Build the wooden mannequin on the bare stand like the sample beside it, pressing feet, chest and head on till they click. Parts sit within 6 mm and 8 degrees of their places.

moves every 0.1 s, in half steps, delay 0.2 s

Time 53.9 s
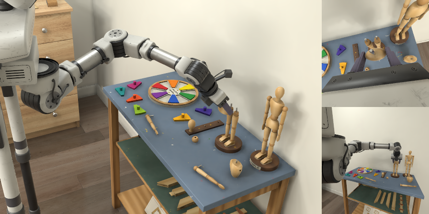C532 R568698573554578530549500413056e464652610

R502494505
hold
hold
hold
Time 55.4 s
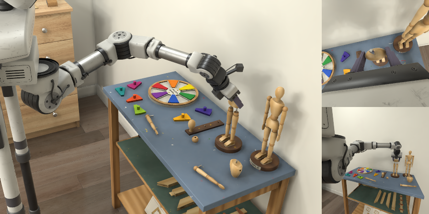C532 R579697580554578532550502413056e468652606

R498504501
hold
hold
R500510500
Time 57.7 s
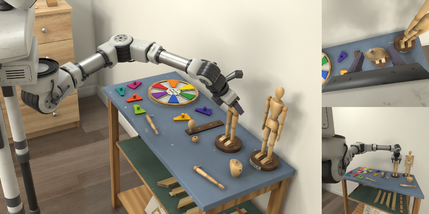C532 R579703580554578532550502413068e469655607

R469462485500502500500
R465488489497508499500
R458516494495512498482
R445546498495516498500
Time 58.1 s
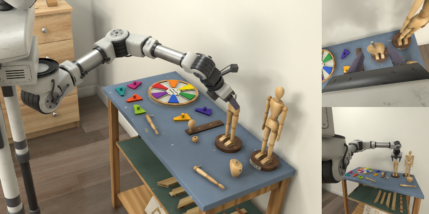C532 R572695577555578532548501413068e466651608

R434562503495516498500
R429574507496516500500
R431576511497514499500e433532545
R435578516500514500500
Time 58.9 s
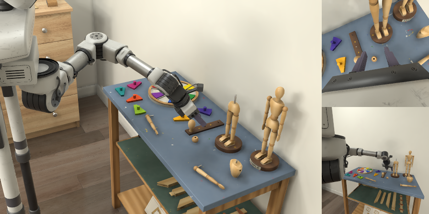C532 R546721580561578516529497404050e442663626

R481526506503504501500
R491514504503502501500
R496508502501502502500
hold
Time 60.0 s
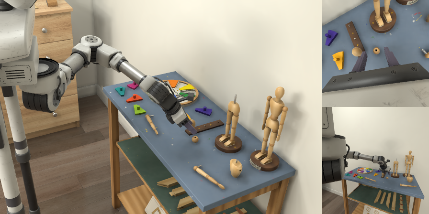C532 R540730582561578515524500403050e435667629

R519552504
R514544502e516524493
R512534503e513516494
R507518501e507508497
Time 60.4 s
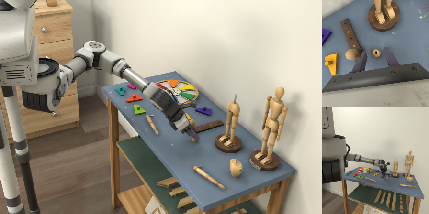C532 R544740583561578515524500403050e438674628

hold
hold
R498500501500500500460
R498500501500500500460
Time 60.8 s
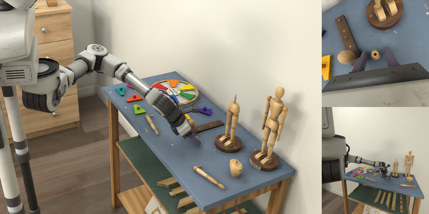C532 R545744583561578515524500403050e440676627

R500500500500500500460
hold
R500500500500500500460
R500500500500500500470
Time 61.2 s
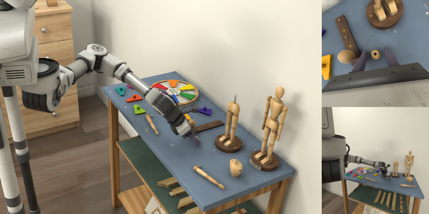C532 R545744583561578515524500403045e439676627

hold
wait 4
R500482500
R500464500
R505450498
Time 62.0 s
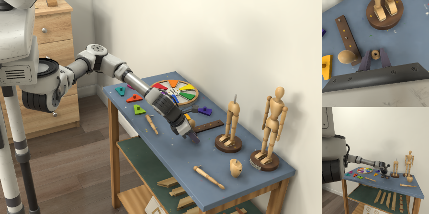C532 R545744583561578515524500403026e439676627

R513442494502500499500
R523428488
R532414484e527448486
R538404483e528442483
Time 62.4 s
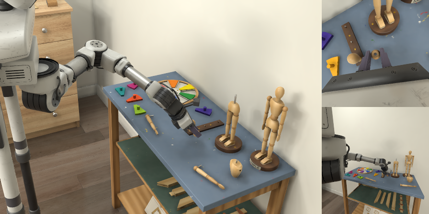C532 R547735583561578516524501403026e440671627

R539402485499500498500e527448482
R539404489e526452480
R540404491
R540404491
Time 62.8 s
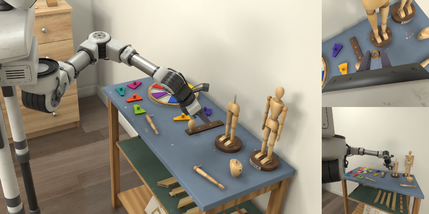C532 R554716579561578516524501403026e445660624

R540404491
R536412493
R531424495
R522448495
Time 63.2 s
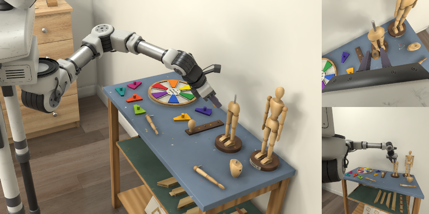C532 R562695578561577516524500403026e451651619

R516470497500500500500
R510486498
R505494502
hold
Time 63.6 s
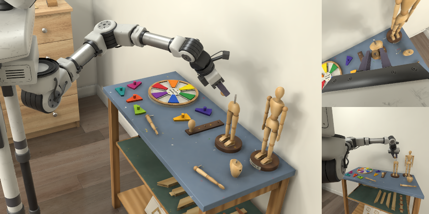C532 R567684577561577516524500403026e455646615

hold
R500500500
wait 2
R517500503
R535500509
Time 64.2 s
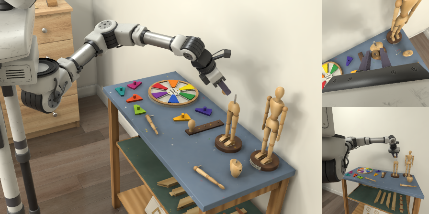C532 R568683577561577516524501403026e455645614

R544502511
R544502511
R534506507
R519514504
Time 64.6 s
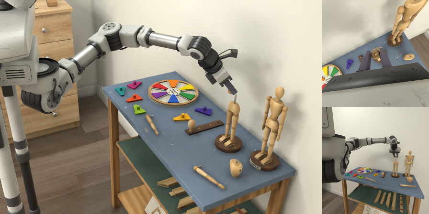C532 R575683578561578516524501403026e459646612

R509518505
R503514501
R500508500
hold
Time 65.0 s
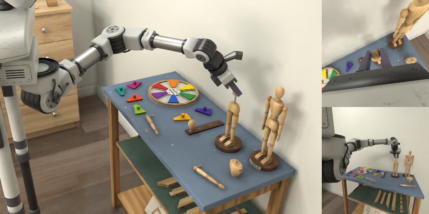C532 R579686580561578516524501403026e462649610

hold
hold
R500512500
R500526500
R500532500
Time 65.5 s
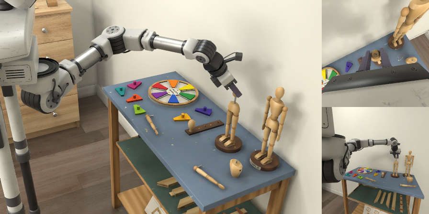C532 R579687580561577516524501403026e462649610

R500530500
R500526500
R500522500
R500514500
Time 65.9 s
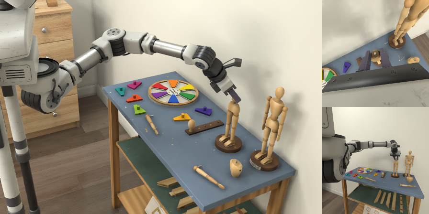C532 R579693579561577516524501403026e462652611

hold
hold
R500504500501500502511
hold
hold
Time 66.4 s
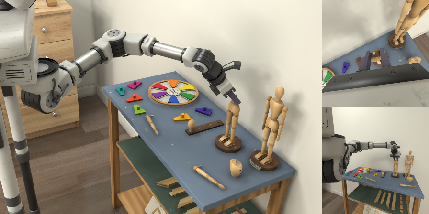C532 R579695579562577516524501403026e462653612

hold
hold
hold
hold
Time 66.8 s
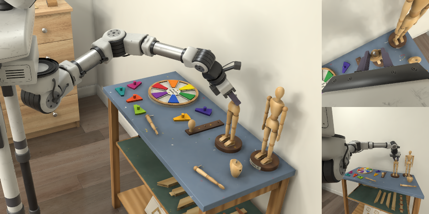C532 R579695579561577516524501403037e463653611

hold
R488484497
R475468493
R466458493
R467460490
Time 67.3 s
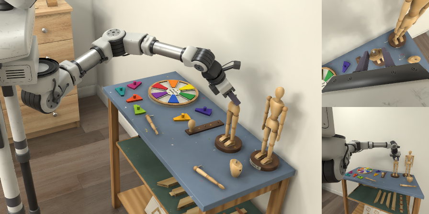C532 R577693579561578516524501403037e462652612

R473478479498498501500
R480500465498496501540
R481524443500496500540
R482540425500496500540
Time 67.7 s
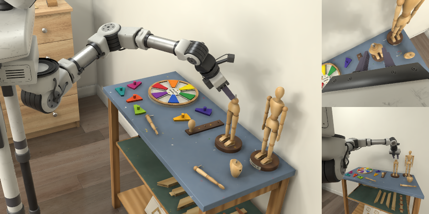C532 R571687576561578516525500403037e458648613

R487552416500496500540
R495560415500496500531
R506566419500496500500
R512572423500494500500
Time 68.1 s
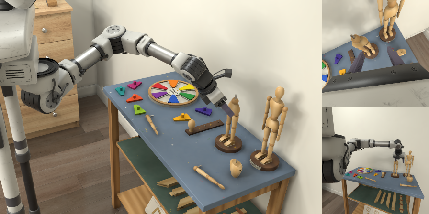C532 R568696560561577518528500404073e463648610

R515574425499494498500
R516572427501494497500
R514568433502494499500
R512558442
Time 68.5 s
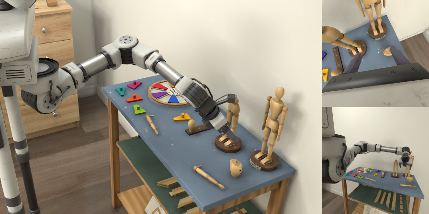C532 R570711544560577521532500405083e474654601

R508542459500498500500
R507526475500498500500
R503512488
R502504495
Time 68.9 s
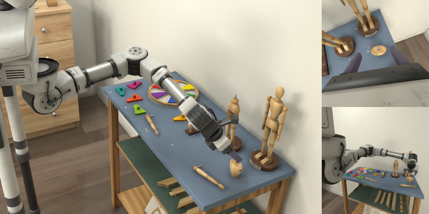C532 R573722533560577523535501406083e483661591

hold
R500500500
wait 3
R508522503
R516542506
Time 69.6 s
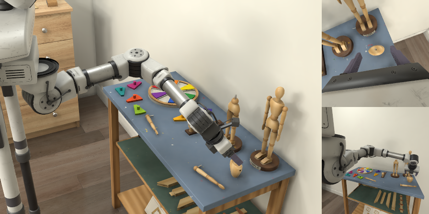C532 R573723532560577523535501406083e484662590

R518554507
R518550507
R516544506
R513532505
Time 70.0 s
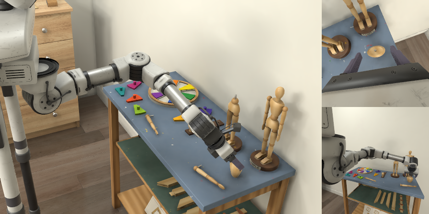C532 R576730533560577523535501406083e485666589

R505518502
hold
R500500500
R500500500500498500460
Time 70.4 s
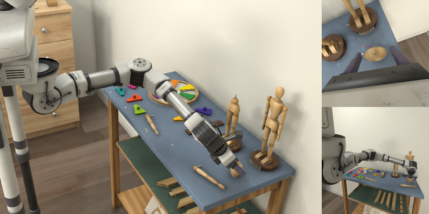C532 R578737534560577523535501406083e486670587

R500500500500498500460
R500500500500500500460
hold
R500500500500500500460
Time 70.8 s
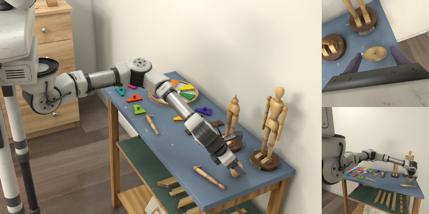C532 R578737534560577524536501407083e486671587

R500500500500500500490
R500500500500500500490
R500500500500500500490
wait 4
R500480500
R500460500
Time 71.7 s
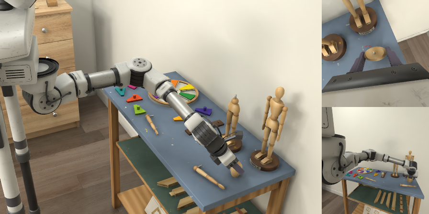C532 R578737534560577524535501406059e486670587

R495444509496498500500e490466513
R488440523493496499500
R481426541493494499500
R475414553494494501500
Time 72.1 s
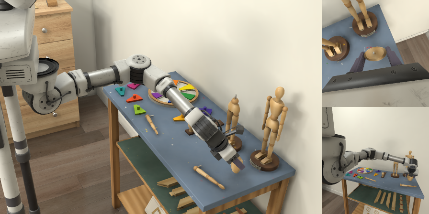C532 R578730534560577523536500407059e485667588

R473408558496494502500
R472408560498494501500
R473408562500494500500
R473406562503494501500
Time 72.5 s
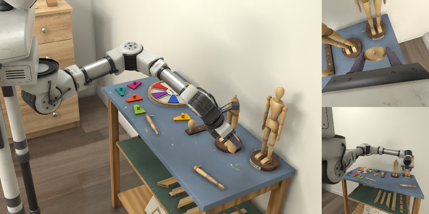C532 R573713545559578522540496408059e477658598

R473406562503494501500
R474408560503494501500
R476414559504494500500
R478424554506494499500e472484517
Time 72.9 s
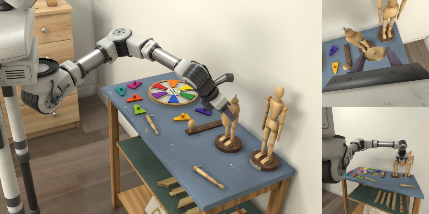C532 R567693558558578525544497410059e467647605

R486444541504494500500e484500514
R492466527504494500500
R498482514
R500492504503498501500
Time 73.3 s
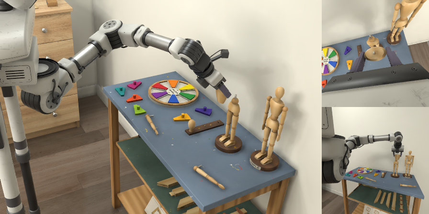C532 R563677569557577530547499412059e461643609

R501498502
hold
hold
hold
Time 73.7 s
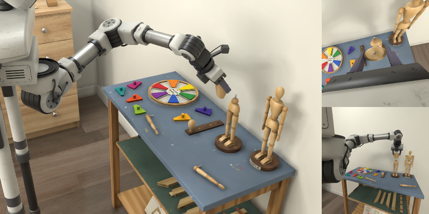C532 R563675571555577532549501413059e461642609

hold
R517500510
R533500520
R544502524
R544500524501500497500
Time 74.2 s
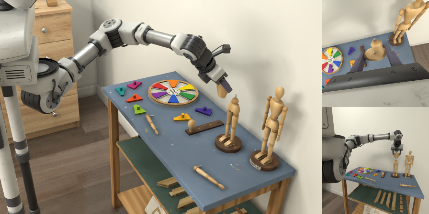C532 R565675572555577532549501413059e461642608

R544500526
R544500524
R538506521
R525512513
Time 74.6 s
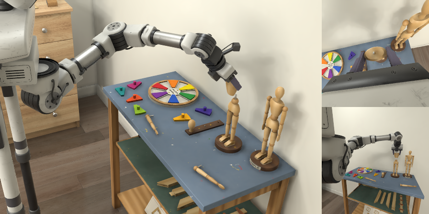C532 R574675577556576533549501413059e465644606

R512516508
R503516503
R500510500
hold
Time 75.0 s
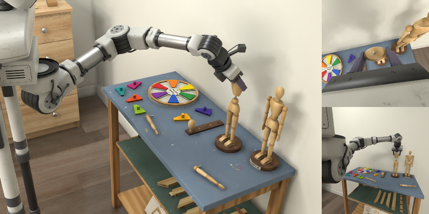C532 R579678580556576533549501413059e468646604

hold
R500512500
R501524502
R503526503
R503522503
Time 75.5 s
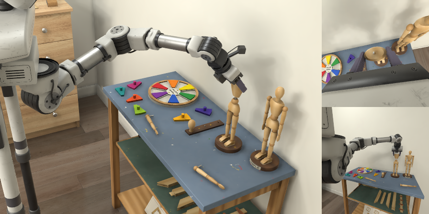C532 R579679580556576533549501413059e468647605

R503524503
R505528502
R505530502
hold
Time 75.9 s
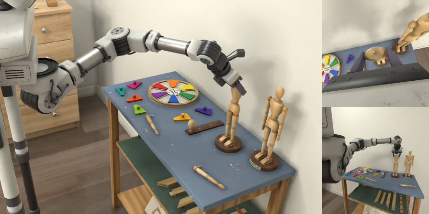C532 R579682580557575533549501413059e468648605

hold
R503522503
R503516501
R500508500
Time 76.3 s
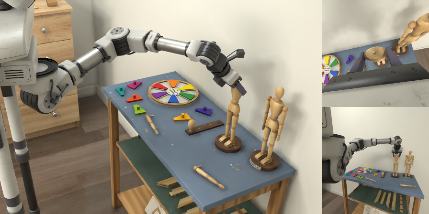C532 R579682580558575533549501413059e468648605

R497502499498500505510
R498500501
R500500500
R500500500500500500500
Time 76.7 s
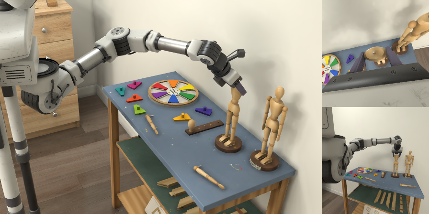C532 R579682580556576533549501413059e468648605

hold
hold
hold
R489484494
R476468486
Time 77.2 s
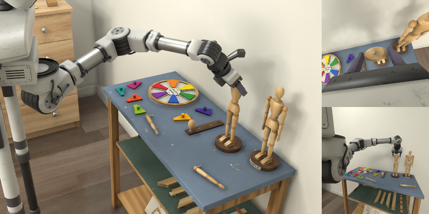C532 R579682580556576533549501413069e468648605

R470458482
R469460483498498501500
R467476490492490501500
R465496500484480503468
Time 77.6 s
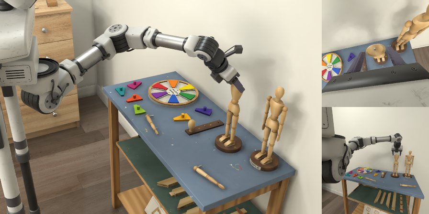C532 R575677578556576533549501413069e466645606

R448510512479474503500
R428518516477472503500
R411526522477472503500
R405532527476472506500
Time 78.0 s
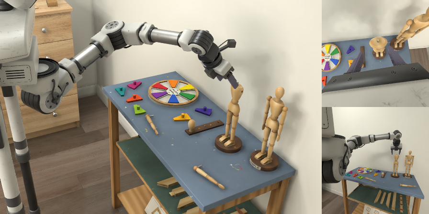C532 R567674577551580532559494420069e462643608

R406536531476470506500
R411540531476470506500
R420546531475472509500
R427548532475472509500
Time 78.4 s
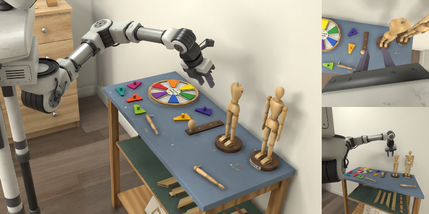C532 R548680583543586528575483436037e450646618

R435550535477472508500
R441552535478470510500
R445554533478470510500
R447556534478472510500
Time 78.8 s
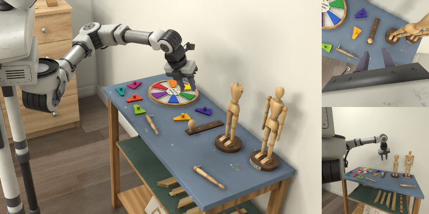C532 R532690589534592520587478456037e437653626

R448558536478472510500
R448558536479470512500e453550517
R448558536479470512500
R448558536481472511500
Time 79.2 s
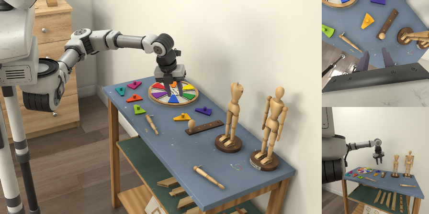C532 R521702597524596511595479479037e427662630

R450558535481472511500
R451558533482470513500
R453556532482470513500
R456554530482472513500
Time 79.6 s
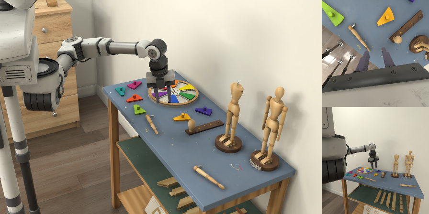C532 R509714604515599501599485502037e416672633

R463546525483474510500
R471538519484476509500
R482526513490482507500
R491516509493490505500
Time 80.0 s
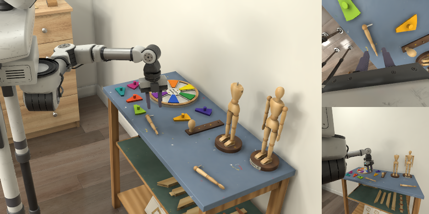C532 R500725610508599490597495524037e408679633

R495508504
R496502502498498501500
R498500501500498500500
hold
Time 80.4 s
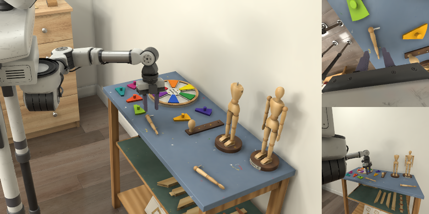C532 R498729612505599485594500533037e405682633

hold
hold
hold
R502516499
R501534497
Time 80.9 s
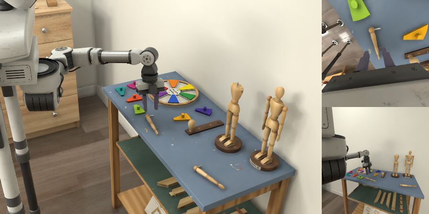C532 R497729612505599485594500534037e405682633

R502548495
R500550496
R501544497
R501538497
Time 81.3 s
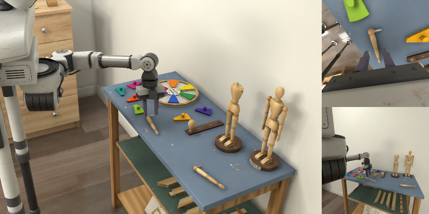C532 R498737612505599485594500534037e405685632

R501532497
R501526497
hold
R500504500
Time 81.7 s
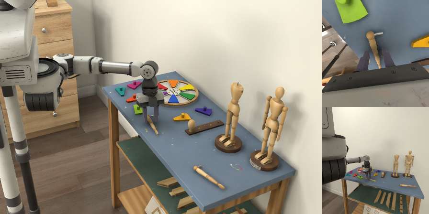C532 R498744611505599485594500534037e405689632

R500500500
R500500500500500500463
hold
hold
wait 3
